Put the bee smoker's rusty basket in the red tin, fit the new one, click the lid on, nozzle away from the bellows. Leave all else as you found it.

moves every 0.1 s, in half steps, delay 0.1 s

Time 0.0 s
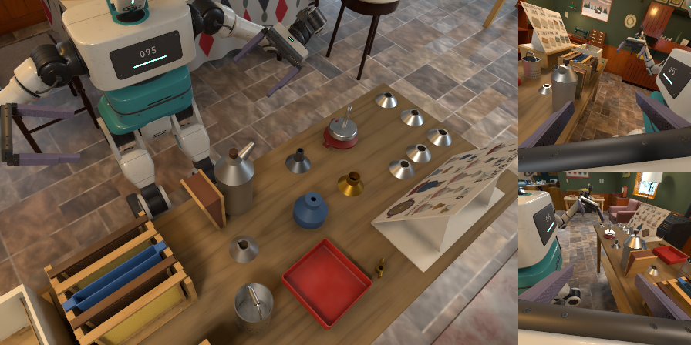C554 R393670399584542534534509406128e303695417 L498676462430530435429461559128e520707555

hold
R500496500 L500496500
R500484500e500484500 L500484500e500484500
R500468500e500468500 L500468500e498468501
R500456500e500456500 L500456500e500456500
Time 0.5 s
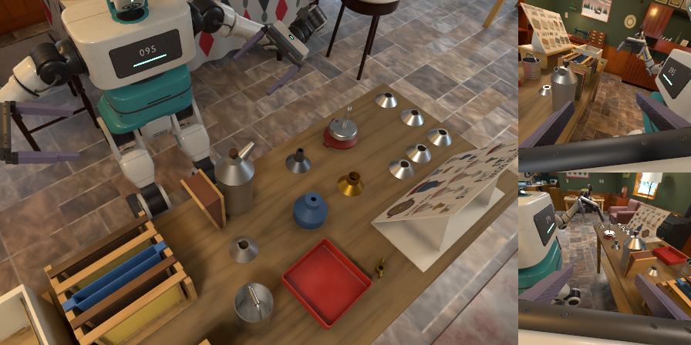C554 R393665399584542534534509406128e303691417 L498671462430530435429461559128e520703555

R500448500e499450496 L500448500e504450499
R500450500e499450496 L500450500e504452499
R500456500e499456498 L500456500e502456499
R500460500e500462500 L500460500e500460500
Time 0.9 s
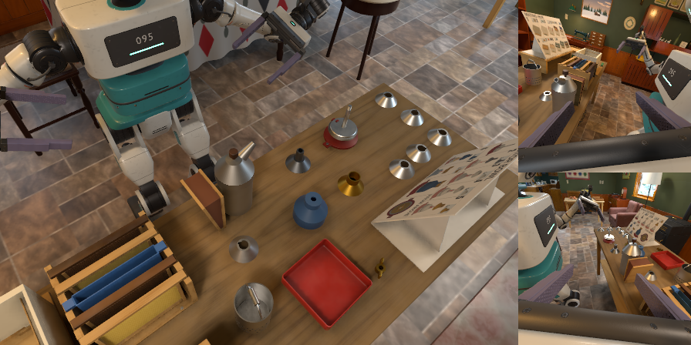C554 R393656399584542534534509406128e302681416 L498661462430530435429461559128e521693555

R500462500e500462500 L500462500e498462501
R500462500e500462500 L500462500e498462501
R500460500e500460500 L500460500e500462500
R500468500e501466502 L500466500e496466500
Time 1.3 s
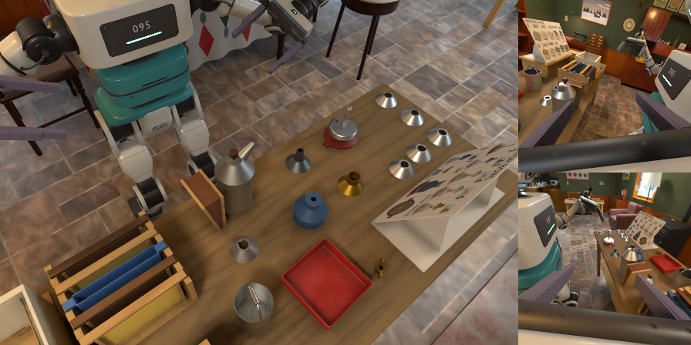C554 R393646399584542534534509406128e302672416 L498652462430530435429461559128e521684555

R500482500e502478506 L500482500e492476501
hold
hold
hold
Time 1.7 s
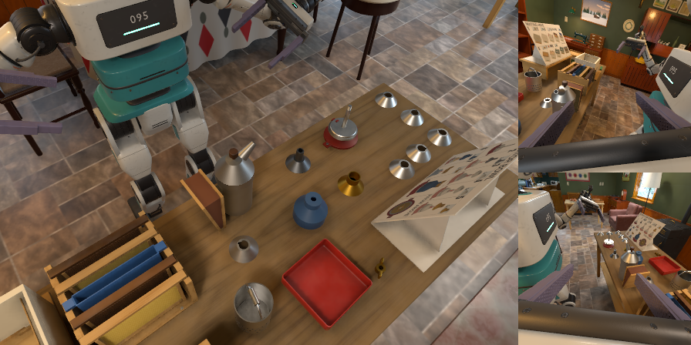C554 R393645399584542534534509406128e303669417 L498651462430530435429461559128e520681555

hold
hold
B504500503
B515500513
B530501525
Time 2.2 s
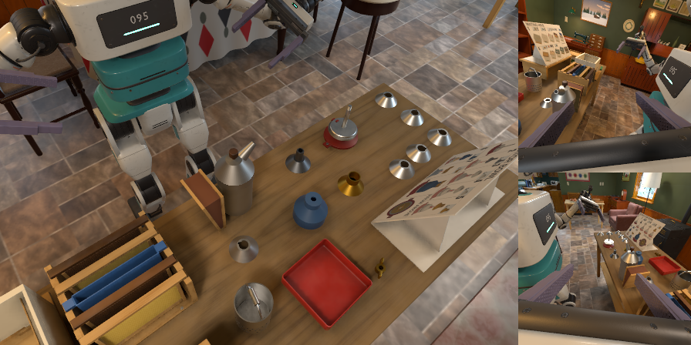C554 R394644398584542535535508407128e305669413 L499650462431530435428461558128e520681554

L505502496 B544501536
B553502543
R504500499 B555502545
L501500502 B550502542
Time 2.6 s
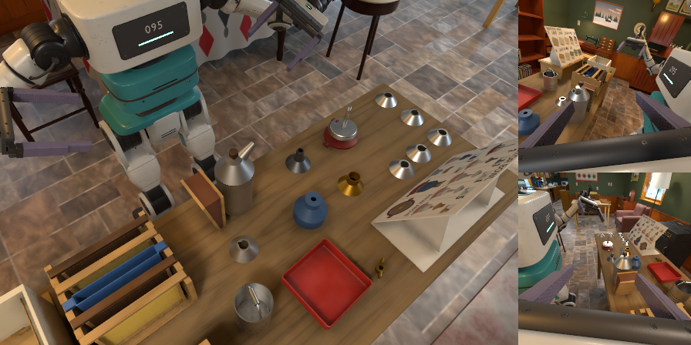C554 R422645379578542546547509412128e330669384 L518651456440530426421461548128e526681551

B541502534
B528501523
L496498501 B512500510
R494498502 L496498500
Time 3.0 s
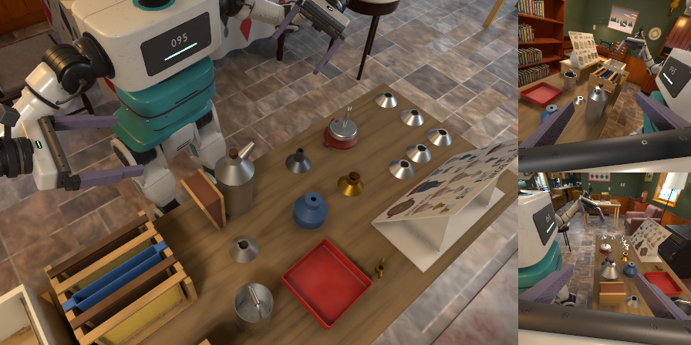C554 R439645370574542552553509416128e347669368 L529651454445530422418461542128e530681549

R493498503
hold
hold
hold
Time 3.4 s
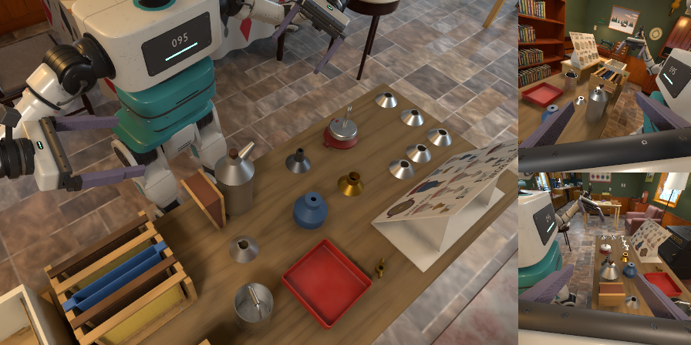C554 R438645371575542551553509416128e346669369 L528651454445530422418461542128e529681549

hold
hold
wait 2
R504502500
R511506500500502504500e504498494
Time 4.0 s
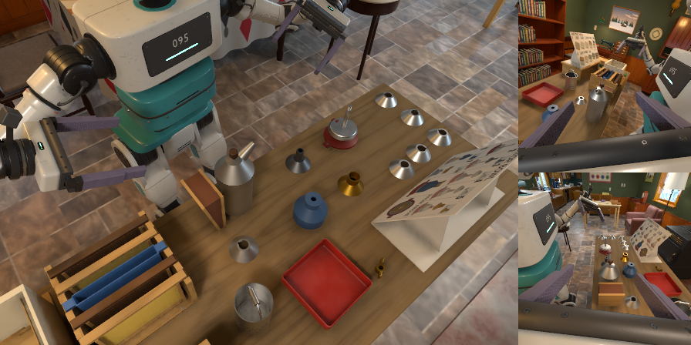C554 R438645371575542551553509416128e346669369 L528650454445530422418461542128e529681549

R519510499500502506500e507496491
R525514499499502509500e510490486
R532518499498504511500e513490482
R536522499499506513500e514490482
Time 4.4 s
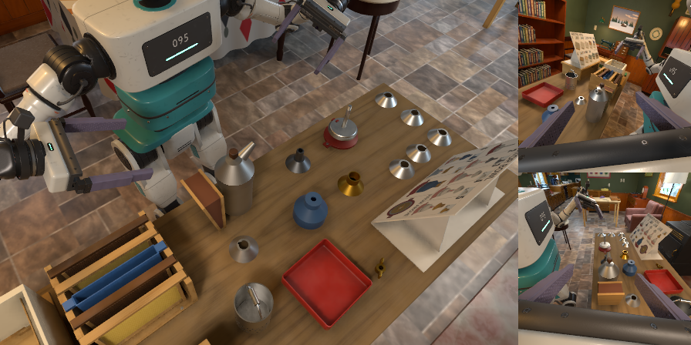C554 R444648370573548549551512414128e348667366 L528651454445530422418461542128e529681549

R540526500497508514500e514486482
R542528497495510515500e516480479
R544532496496512517500e516480479
R543534495494514517500e516480479
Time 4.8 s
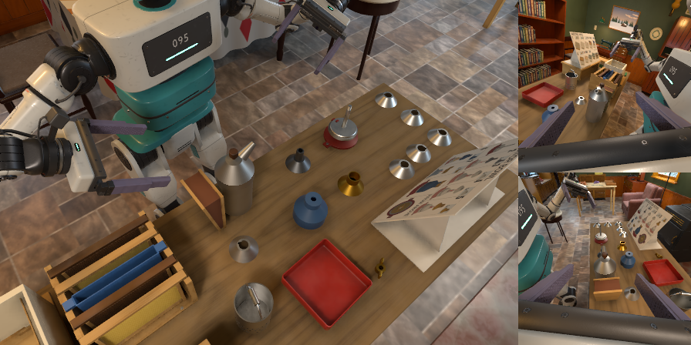C554 R452653370570556544544514412128e351663361 L528651454445530422418461542128e529681549

R540534491491514516500e514478482
R536536488490514514500e511472483
R532536488488516513500
R529536485488518513500e508476488
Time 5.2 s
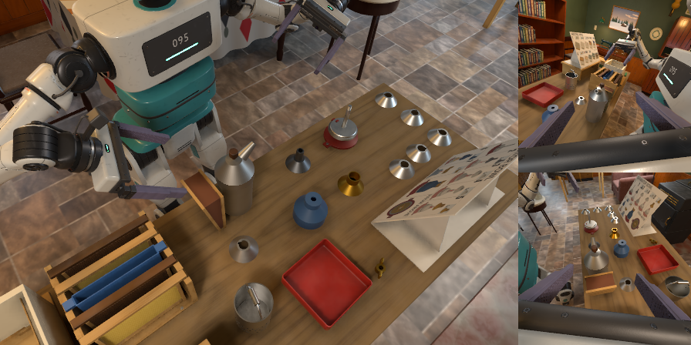C554 R461662368566569531531513406128e354657357 L528651454445530422418461542128e530681549

R523532483489518511500e507472491
R518530480490516508500e498472494
R514528480490516508500e496468495
R509524479490514508500e499472496
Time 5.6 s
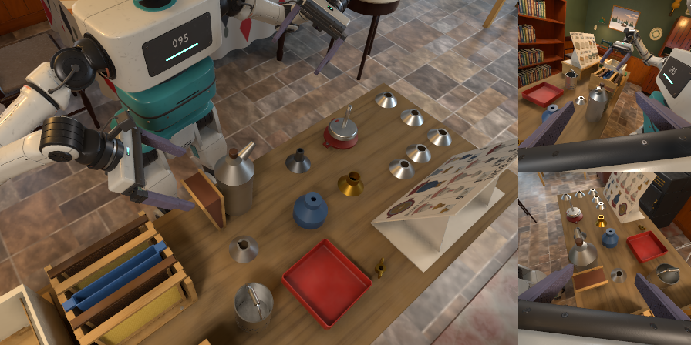C554 R465669364563576517518507402128e355651355 L528650454445530422418461542128e530681549

R507522480491514505500e497476499
R504520483493512503500e496482501
R501514487493510503500e492486501
R502510489494508502500e494488500
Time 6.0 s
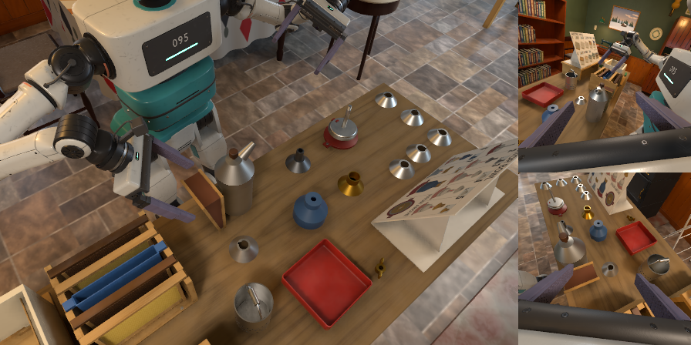C554 R466673360562579507509502400128e354647355 L528651454445530422418461542128e529681549

R501506491
R500504496498502501500
hold
hold
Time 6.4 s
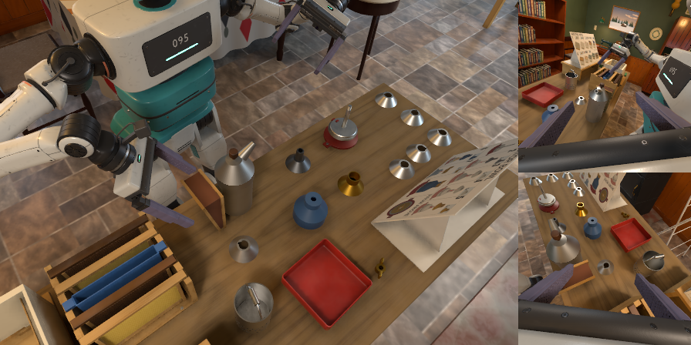C554 R466674359561579504507500400128e354646355 L528650454445530422418461542128e529681549

hold
R500500500500500500460 L487504483504500494493
R501500502501500497460 L473508463508500488480
R498500501501500497460 L459512443513500482500
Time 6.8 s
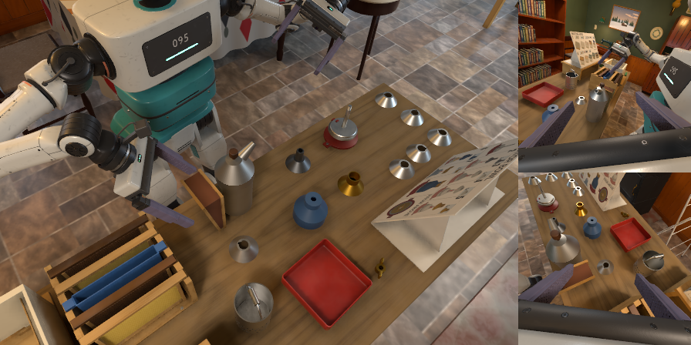C554 R467674359561579504507500400128e354646356 L526651452446533423417463542128e532678549

R498498501500500500460 L452514430516500479466
R500500500500500500460 L456512435514500480500
R502500499500500500460 L464510445511498483500e543440477
R500500500500500500461 L466510451509498484486e542478446
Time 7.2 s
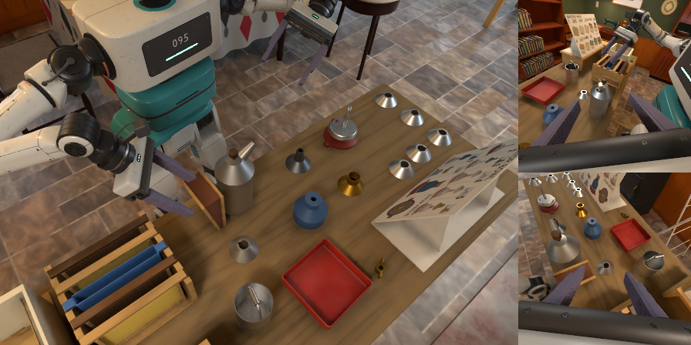C554 R466674359562579504506500400049e354646356 L515654437452551428412471538094e542662547

L463510448511500483500e546510406
L458510439514500480500e550514372
L455512432516500479486e546496361
L451514427517500477500e536476352
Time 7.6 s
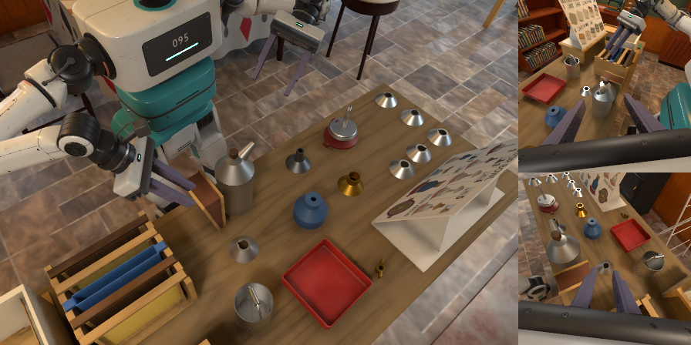C554 R466674359562579504506500400032e354646356 L508657426459562433409480536070e552663521

L448514424516498475486
L444514421518498474500
L447516422518500474489
L452524430515500477500
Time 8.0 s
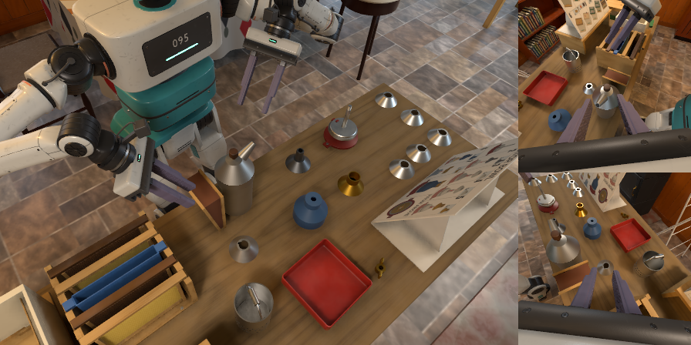C554 R466674359562579504506500400032e354646356 L496660409473577443406492534043e554652487

L462530444511500483500
L480532469505500490500
L495530491
L500518500500500500500
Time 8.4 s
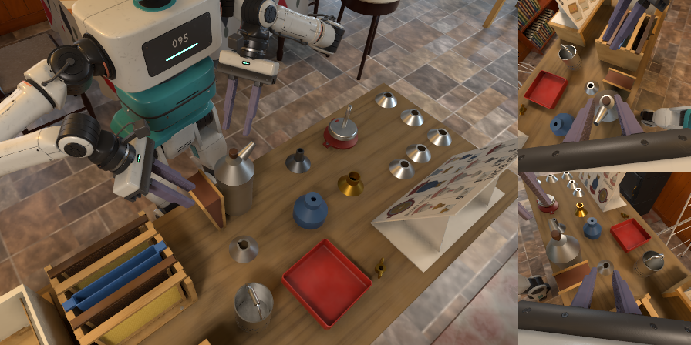C554 R466674359562578504506500400032e354646356 L490666399482584449406501534041e550650476

hold
hold
hold
L499516498
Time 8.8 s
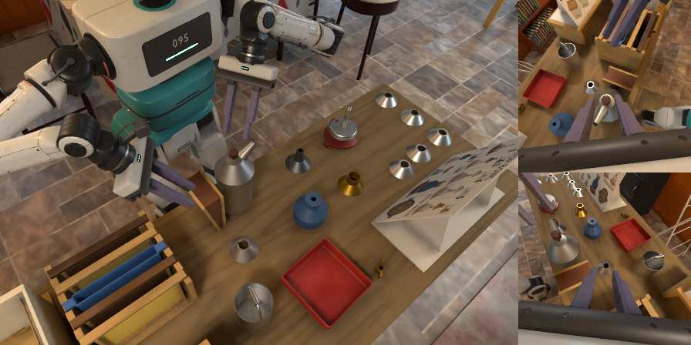C554 R466674359562578504506500400032e354646356 L490668399482584449406500534041e550651476

L499534492
L498544488
L497546486
L494542483
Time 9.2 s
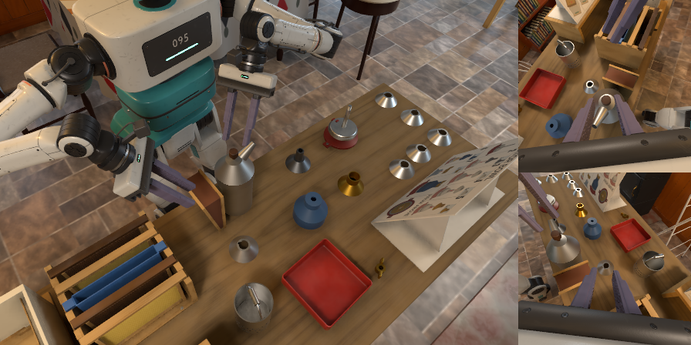C554 R466674359562578504506500400032e354646356 L489675397482584449406500534041e549656477

L494534483
L494528485
L495522487
L497512493
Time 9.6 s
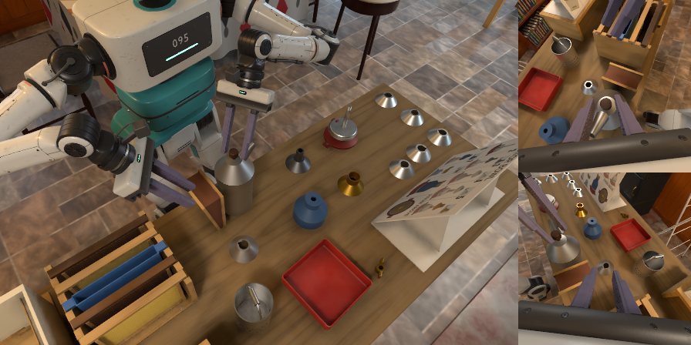C554 R466674359562578504506500400032e354646356 L488682394482584449406500534041e548659475

hold
hold
L500500500500500500460
hold
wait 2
